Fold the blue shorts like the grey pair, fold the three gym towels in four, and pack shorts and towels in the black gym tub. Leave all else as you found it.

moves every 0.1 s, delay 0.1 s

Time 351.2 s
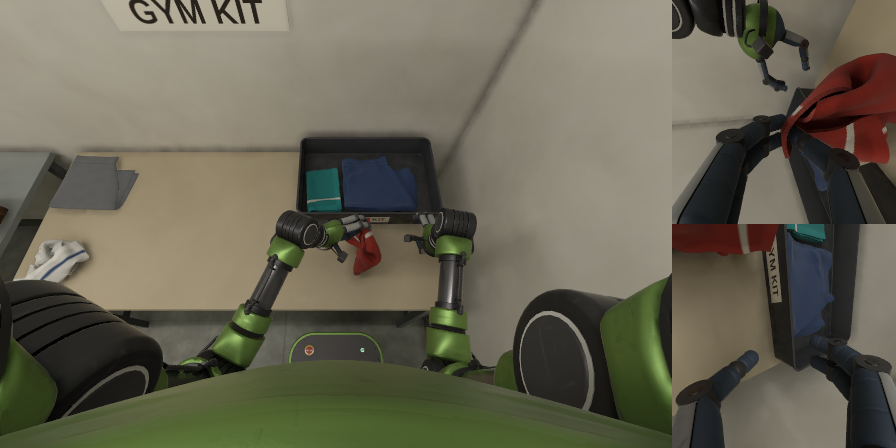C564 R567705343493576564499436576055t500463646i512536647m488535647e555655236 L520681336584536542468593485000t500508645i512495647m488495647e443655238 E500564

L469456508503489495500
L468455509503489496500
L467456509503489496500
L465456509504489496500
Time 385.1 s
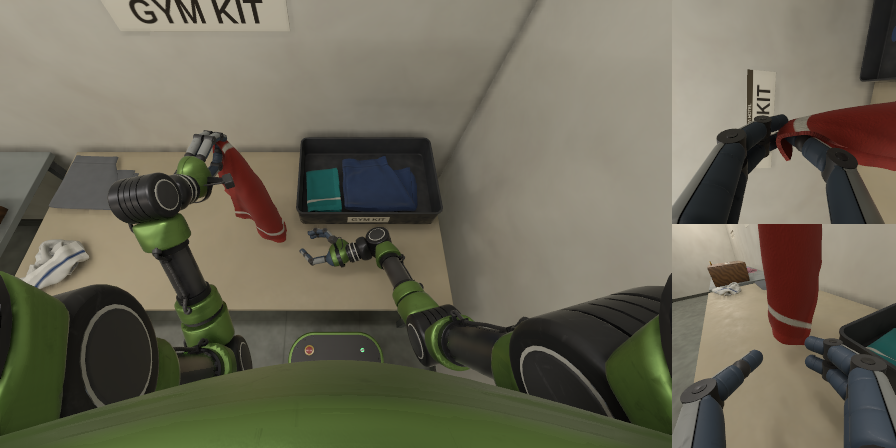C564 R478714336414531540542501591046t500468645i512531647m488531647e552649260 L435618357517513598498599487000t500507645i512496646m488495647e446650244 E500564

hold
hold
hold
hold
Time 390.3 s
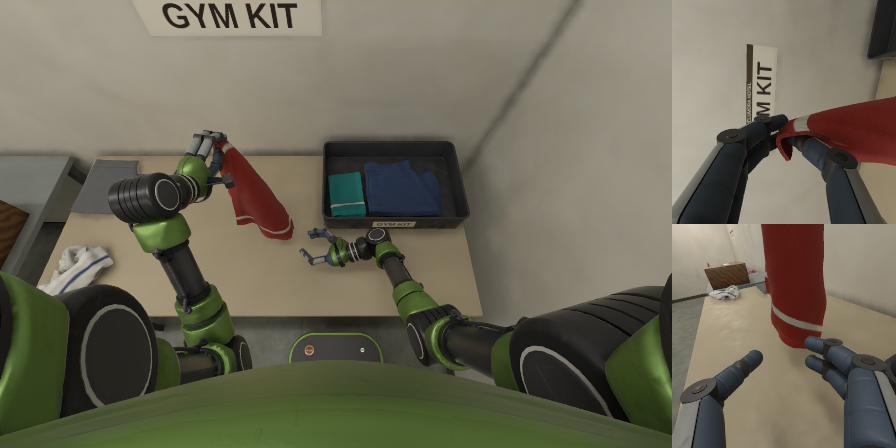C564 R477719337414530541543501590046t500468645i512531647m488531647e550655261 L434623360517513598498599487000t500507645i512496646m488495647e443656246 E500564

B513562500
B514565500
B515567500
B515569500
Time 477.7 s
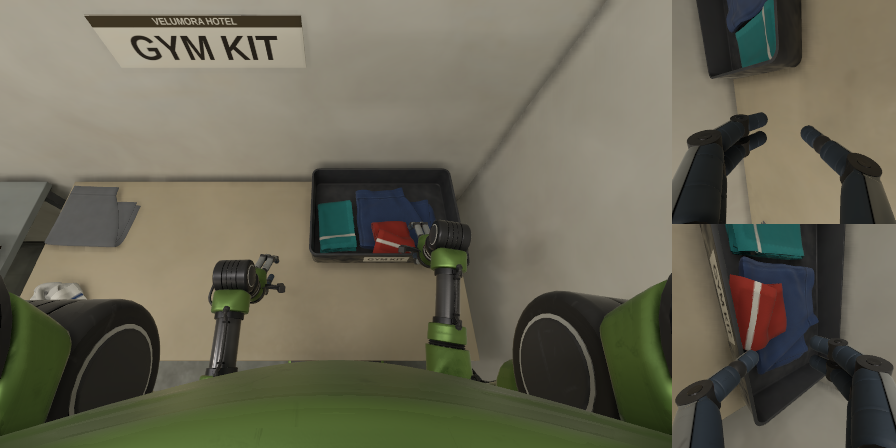C564 R565704339492577563500436577055t500463645i512536646m488535647e557652232 L457707316518577561484563424036t500527646i512474646m488474646e449645210 E500564

L538496524502521500500
L538497524502521501500
L538498524503521501500
L538499522503521501500
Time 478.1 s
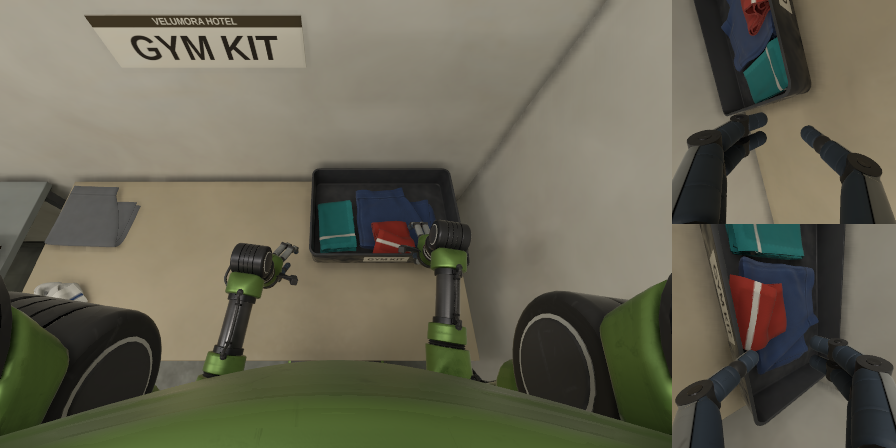C564 R565704339492577563500436577055t500463645i512536646m488535647e557652232 L470706324533576557466565432036t500527646i512474646m488474647e444649220 E500564

L538499522503521500500
L538500522502521500500
L538502522501521500500
L539505522500521500500
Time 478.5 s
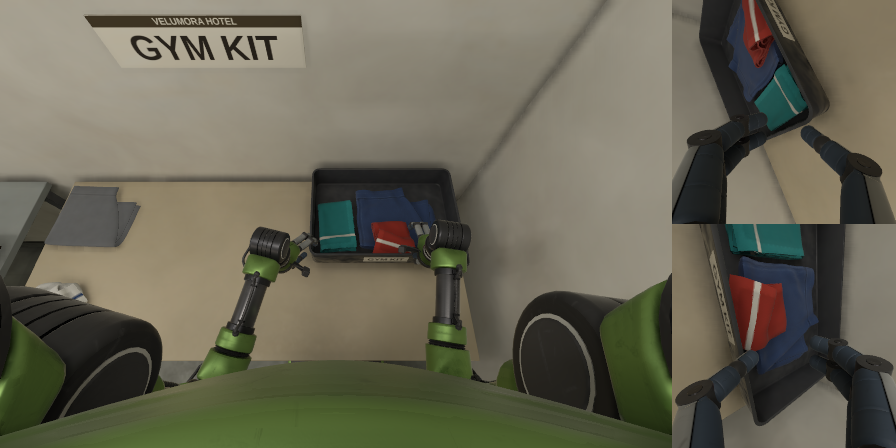C564 R565704339492577563500436577055t500463645i512536646m488535647e557652232 L484706332545574549450567445036t500527646i512474646m488474647e444652231 E500564

L539508522500521500500
L539511522500521500500
L538513521500521500500
L537515520500521500500
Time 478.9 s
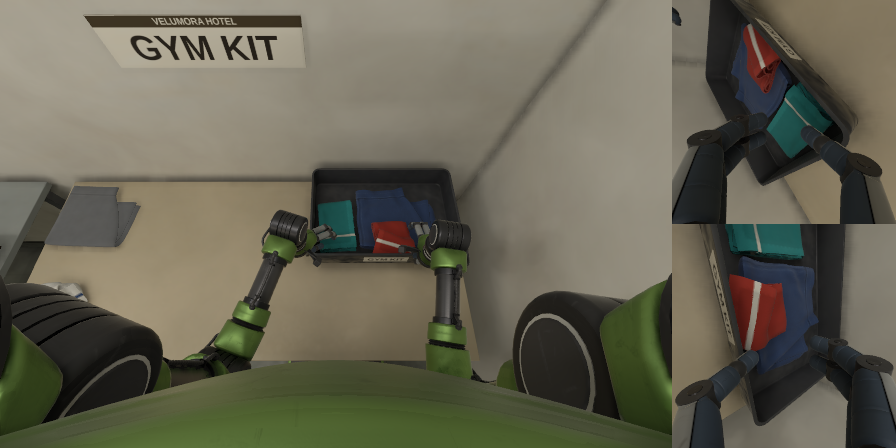C564 R565704339492577563500436577055t500463645i512536646m488535647e557652232 L497708340556575536437567460036t500527646i512474646m488474647e448653245 E500564

L536517519500520500500
L535520517500520500500
L534522515500519500500
L531526513500516499500
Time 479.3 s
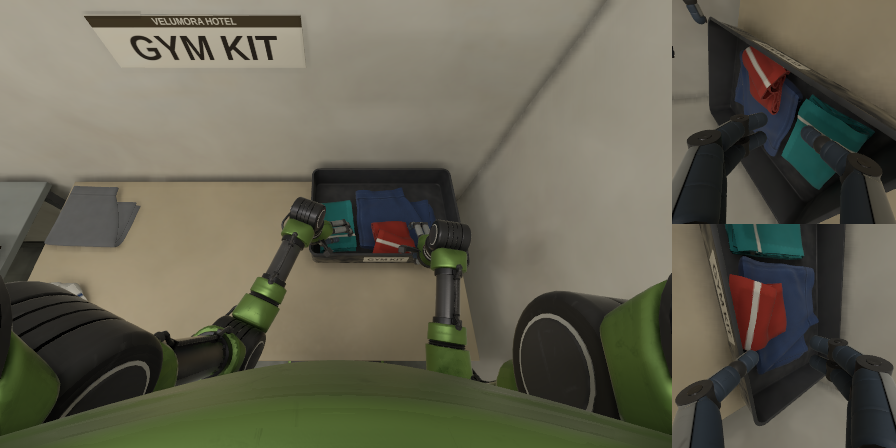C564 R565704339492577563500436577055t500463645i512536646m488535647e557652231 L510714346563575522429567476036t500527646i512474646m488474647e454653259 E500564

L526529511500513500500
L521530508500510500500
L517529506500508500500
L513524504500506500500
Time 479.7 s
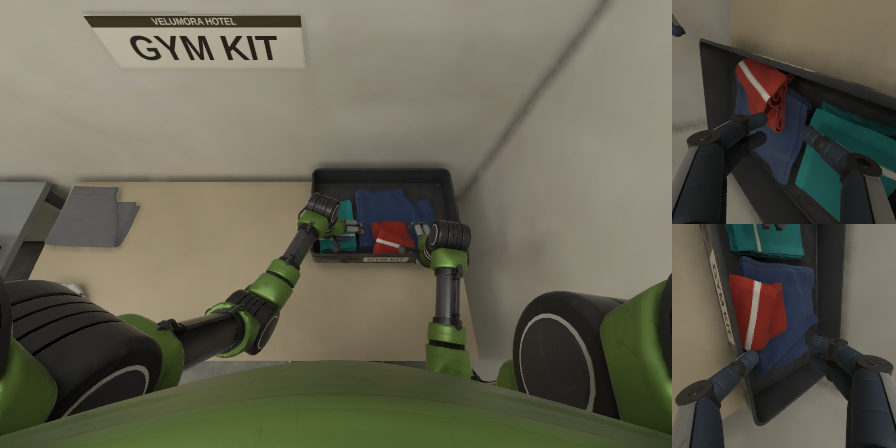C564 R565704339492577563500436577055t500463645i512536646m488535647e557652231 L520724350566574510426567488036t500527646i512474646m488474647e460650271 E500564

L509518502501505500500
L505510501
L502504500
L500501499500500500500
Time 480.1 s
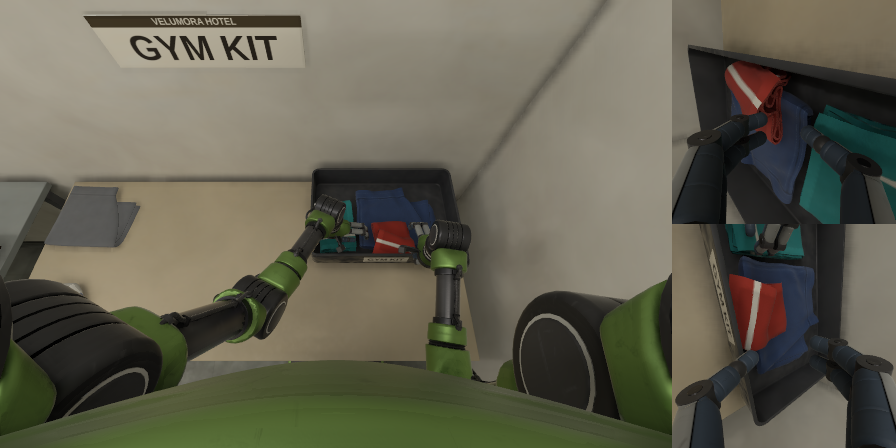C564 R565704338492577563500436577055t500463645i512536646m488535647e557652231 L524731352567574506426567494036t500527646i512474646m488474647e464648277 E500564

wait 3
R500499499
hold
L499498499
hold
hold
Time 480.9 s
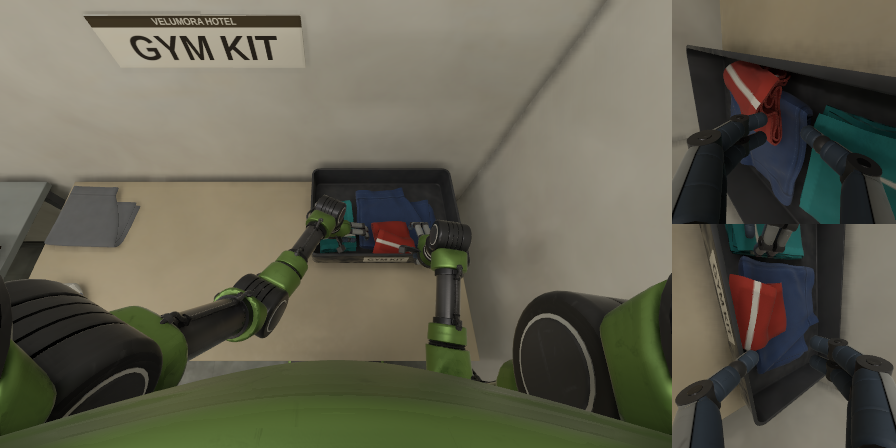C564 R565704338492577563500436577055t500463645i512536646m488535647e557652231 L524732352567574506426567494036t500527646i512474646m488474647e464647277 E500564

hold
R499500500500498500500t500504500i500496500m500496500 L498499499
R499500502499496499500t500511500i500489500m500489500 L497498499
R499500505499494499500t500508499i500494500m500494499 L495496498
R498499506498493498500t500502500i500498500m500498500 L494495498500499500500
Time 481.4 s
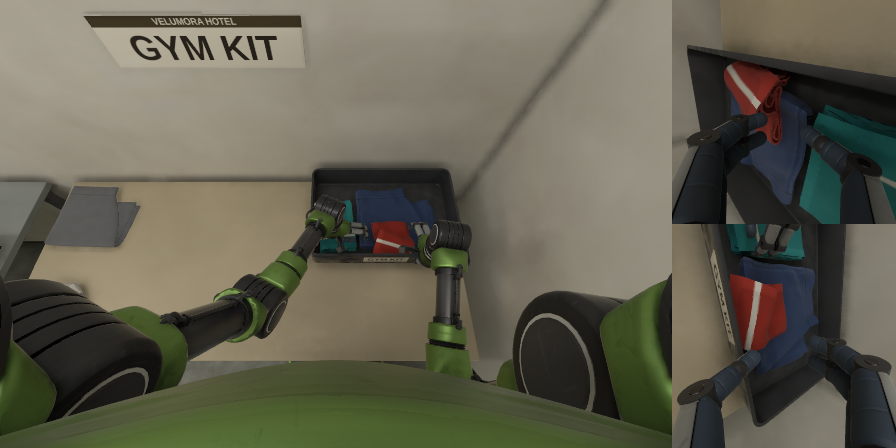C564 R565704339491577563498437577048t500467646i512532646m488532647e557652232 L524731352567574506426567494036t500527646i512474646m488474647e463648277 E500564

R498500508498491498500t500502500i500499500m500499500 L493494498
R498500509497489497500t500513497i500490498m500489498 L492493498
R498501510497487497500t500503500i500497500m500497500 L491492498500499501500
R497500512497485497500t500506498i500495499m500495499 L490491498
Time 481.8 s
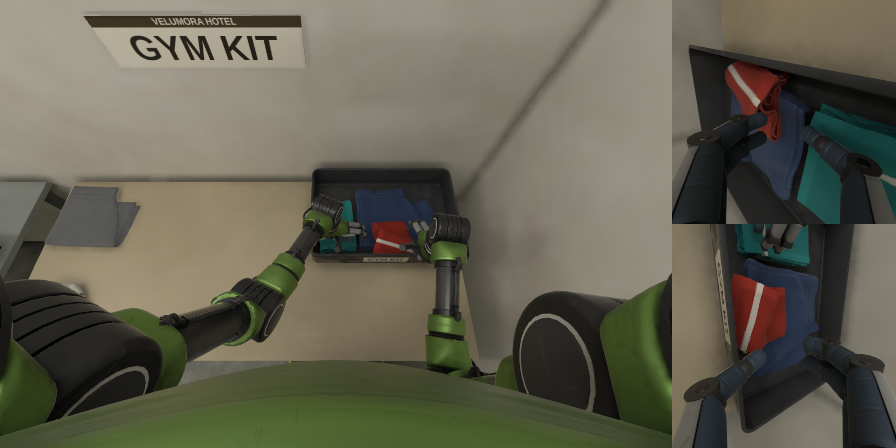C564 R565705341487579560489439578036t500474645i512527646m488526646e558653236 L522730351567574506426567493036t500527646i512474646m488474647e462648275 E500564

R497501512496483497500t500496502i500501501m500502501 L489490498500498501500
R497501514496482496500 L488490498
R497502515495480495500 L488489498500498500500
R496503516495479495500 L487489498500498501500
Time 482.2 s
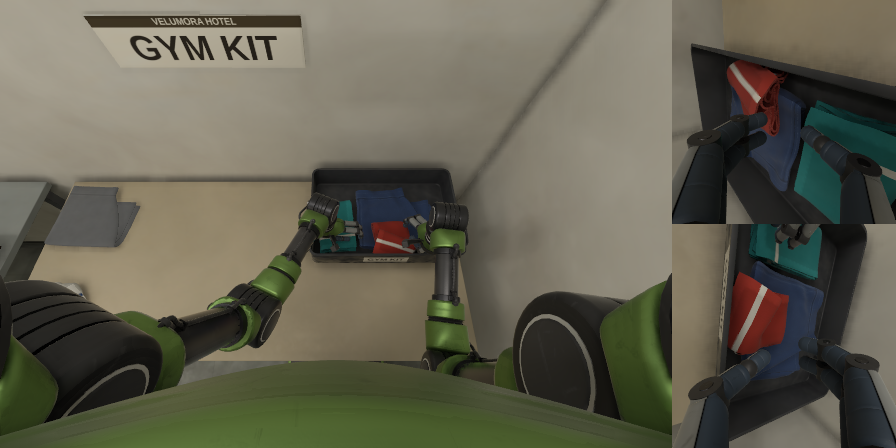C564 R564705345480582554474442577030t500476645i512524646m488523646e559653244 L519727351566575507425566492036t500527646i512474646m488474647e460649273 E500564

R496503517495478495500 L487489497500498501500
R497503516495478495500 L487489498500498501500
R497502515494478495500 L488490497
R497503515494478495500 L489491498500498500500
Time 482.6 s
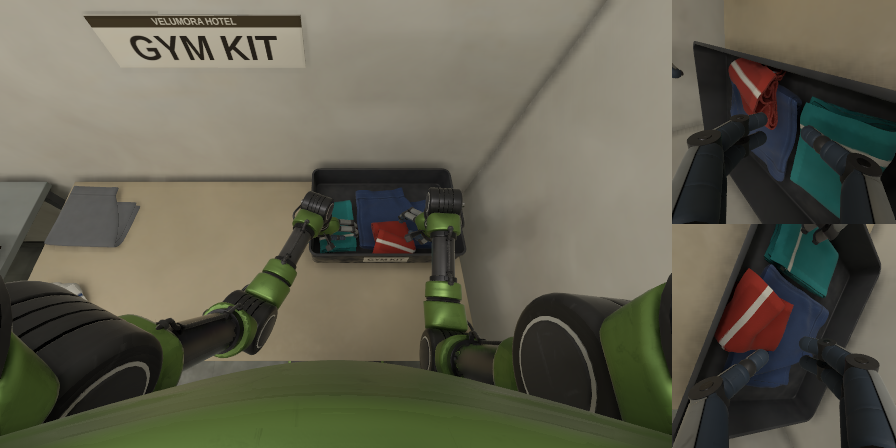C564 R563707351472586542450450570033t500474646i512525646m488524646e560653254 L514723350565576509425565490036t500527646i512474646m488474647e458650269 E500564

R496503514495477495500 L491492498500498501500
R496503514495477495500 L491493498500498501500
R496503512496477495500 L492493498500498501500
R497503511496477495500 L493494498
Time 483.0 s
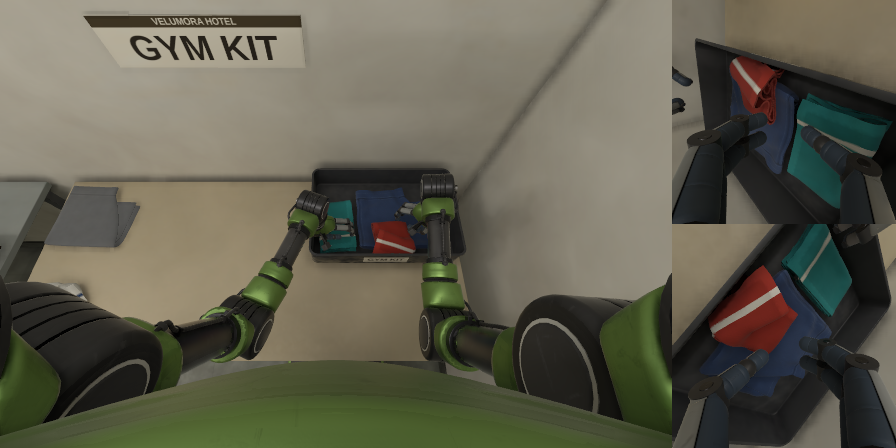C564 R561708356468591527429457557033t500474646i512525646m488524646e561652264 L511720350564576510425565488036t500527646i512474646m488474647e457651267 E500564

R496504510498477495500 L494494499500498500500
R497504510499477495500 L495495498
R497505509500477496500 L495496498500498501500
R497505509501477496500 L496496498
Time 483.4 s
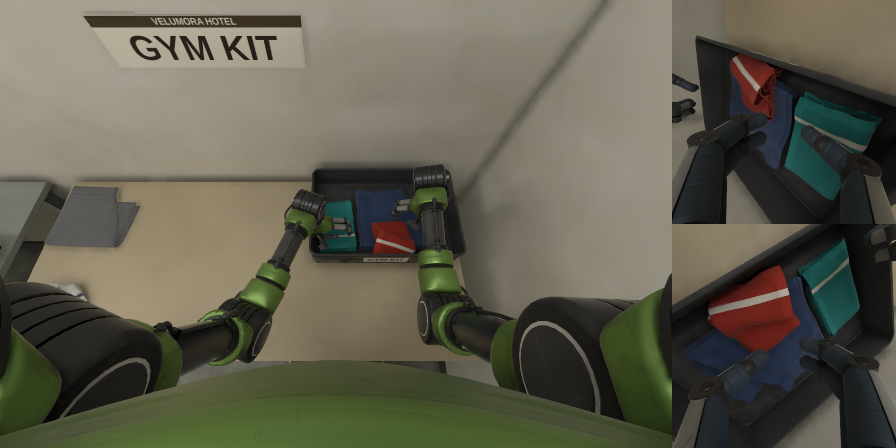C564 R560710360467593515414464536033t500474646i512525646m488524646e560650271 L508719350563577511425564486036t500527646i512474646m488474647e456651266 E500564

R497505509501477496500 L496496499
R496505509501477496500 L496496499500499501500
R497506508500477496500 L496496499
R497506507500476497500 L496497498500498501500
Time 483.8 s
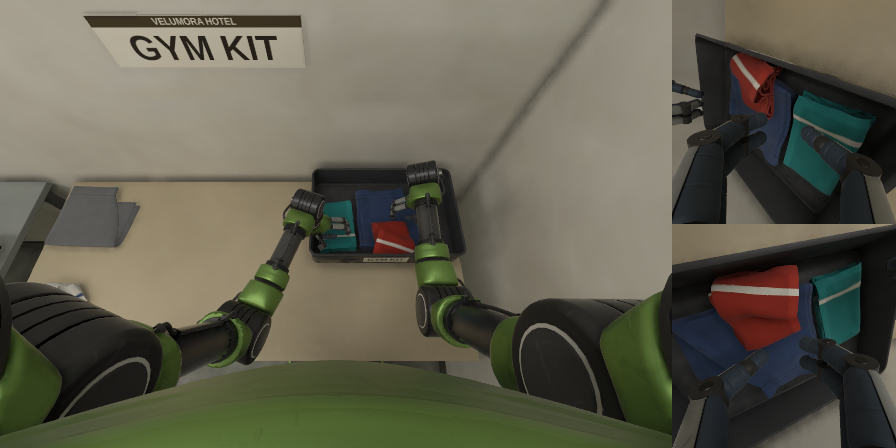C564 R560712363468594507407467514033t500474646i512525646m488524646e560649275 L507718350562577512424564485036t500527646i512474646m488474646e455652265 E500564

R497506507501476497500 L496497498
R497506507501477496500 L496497498
R496507506501477496500 L497497499500499500500
R496507506501477496500 L497497499
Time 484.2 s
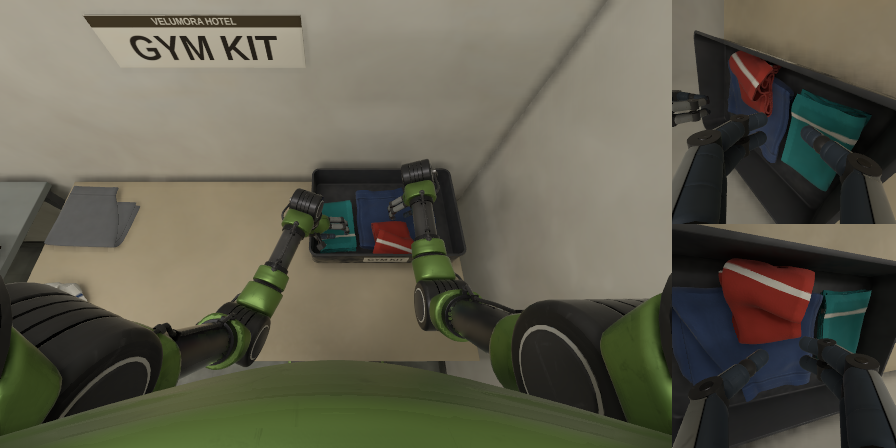C564 R559714366471596498406472484033t500474646i512525646m488524646e559649278 L506717349561578513424563484036t500527646i512474646m488474647e455652264 E500564

R497508506501476497500 L497497499500498501500
R497508506501477497500
R497508506501477496500 L498498499500498501500
R497509505501477496500 L498498499
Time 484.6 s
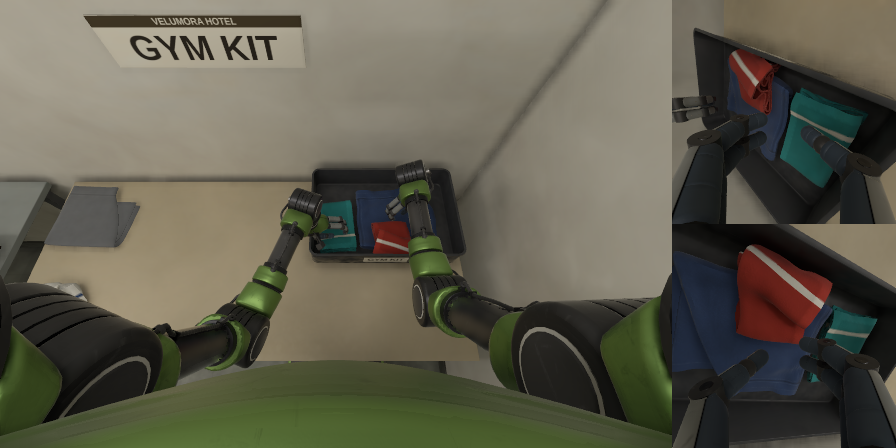C564 R558717368477597491413476458033t500474646i512525646m488524646e558648280 L505716349560578514424562482036t500527646i512474646m488474647e455652263 E500564

R497509505500476497500 L497498499
R497510504499476499500 L497498499500499500500
R497510505498477501500
R498512505497477502500 L498499498
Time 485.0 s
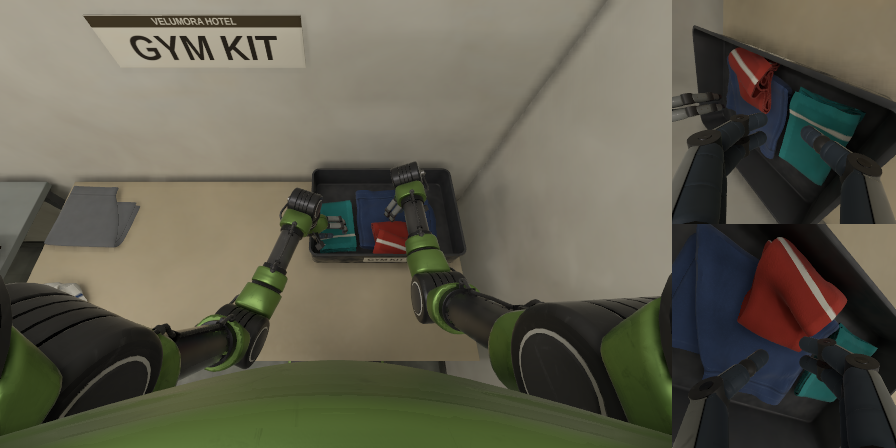C564 R557721370484598485427478435033t500474646i512525646m488524646e557647282 L504715349560579515424562481036t500527646i512474646m488474647e455652263 E500564

R498512505497477502500 L498499498500499500500
R498513504497477502500
R498513504498478502500
R499513503498479502500 L499499499
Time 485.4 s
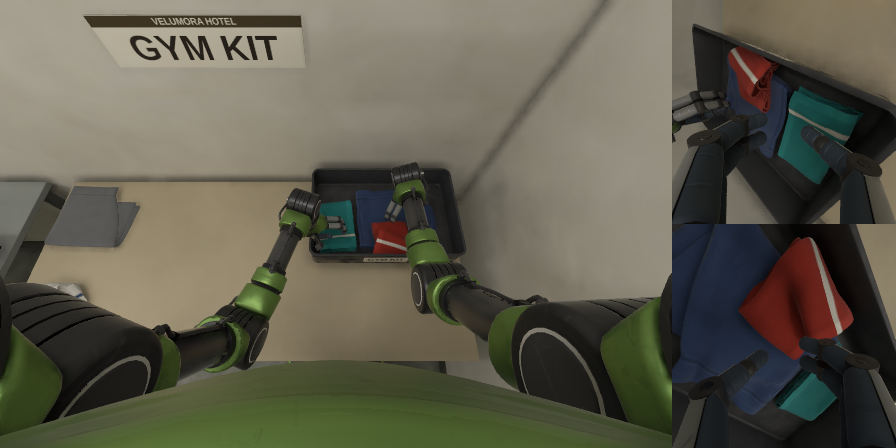C564 R556725372487597477448474419033t500474646i512525646m488524646e558645286 L503715349560579515424562480036t500527646i512474646m488474647e454652263 E500564

R499512503498481501500
R499512502498483501500 L499499499
R498510502498485501500 L499499499
R498509501498487501500 L499499498500499500500
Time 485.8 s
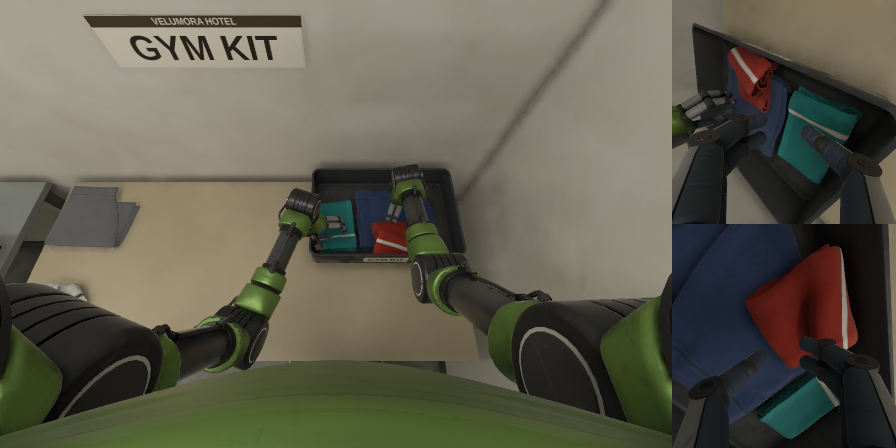C564 R556729373491596472467471410033t500474646i512525646m488524646e558643291 L503715349560579516424562480036t500527646i512474646m488474647e454652263 E500564

R498507501499489501500 L499499498
R499507500499490501500
R499506499499492501500
R500504500499493501500
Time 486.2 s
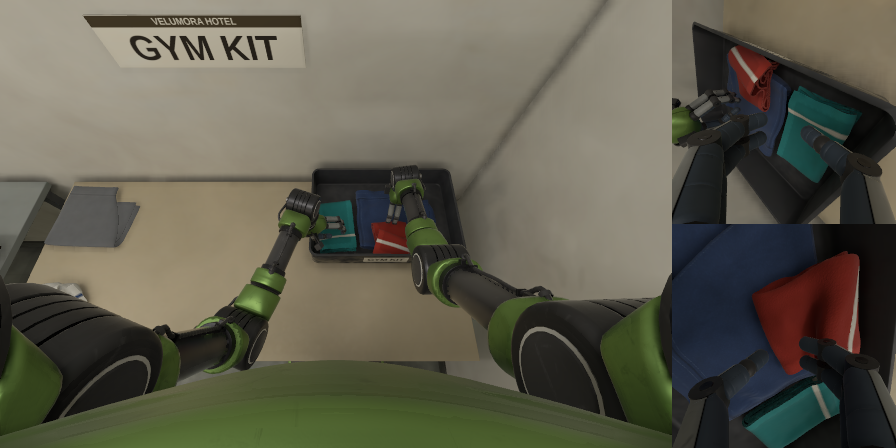C564 R556733374495595469483468407033t500474646i512525646m488524646e558641294 L503715349560579516424562480036t500527646i512474646m488474647e454652262 E500564

hold
hold
hold
hold
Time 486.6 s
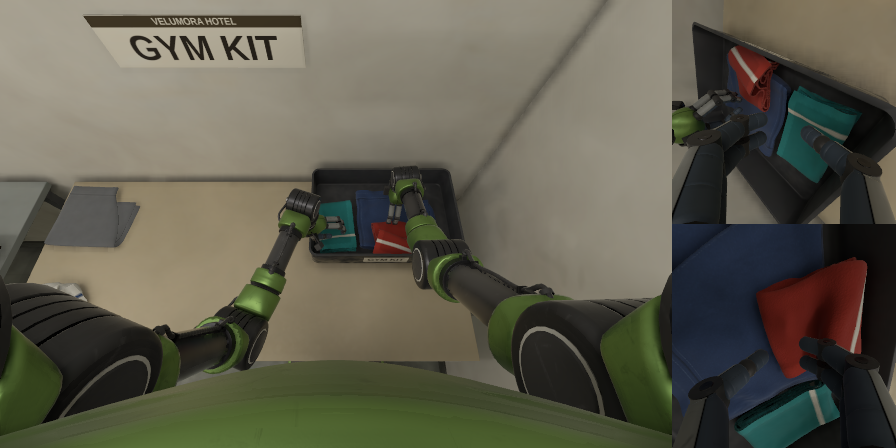C564 R556734374496595468489467406033t500474646i512525646m488524646e558640296 L503715349560579516424562480036t500527646i512474646m488474647e454652262 E500564

hold
hold
R498499498
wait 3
R500499499
